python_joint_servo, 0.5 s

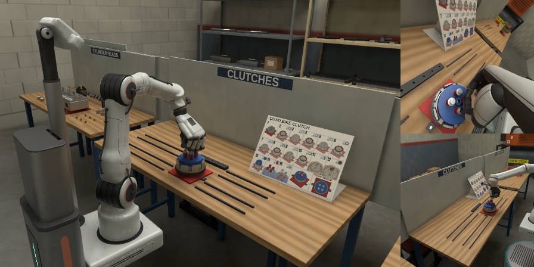R joints -26 3 108 -54 91 82, 514 126 123, -4 17 -98, 26 -95 -18, 0, tips 22 53 155, 28 68 155, 9 64 89, -14 61 79, -31 59 72. Torso joints 389. Base. Camera -379 -932 755, 62 69 -36, 75 -66 2
arm.servo_j([-0.455, 0.045, 1.880, -0.941, 1.589, 1.433])
arm.gripper.move(0.000)
arm.move_thumb(0.022, 0.053, 0.155)
arm.move_index(0.028, 0.068, 0.155)
arm.move_middle(0.009, 0.064, 0.089)
arm.move_ring(-0.014, 0.061, 0.079)
arm.move_little(-0.031, 0.059, 0.072)
torso.move(0.389)
base.move(0.000, 0.000, 0.000)

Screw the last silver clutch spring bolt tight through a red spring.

arm.servo_j([-0.379, 0.251, 1.630, -0.874, 2.083, 2.068])
arm.move_thumb(0.027, 0.076, 0.144)
arm.move_index(0.030, 0.055, 0.146)
arm.move_little(-0.030, 0.059, 0.072)
base.move(0.000, 0.000, -0.001)
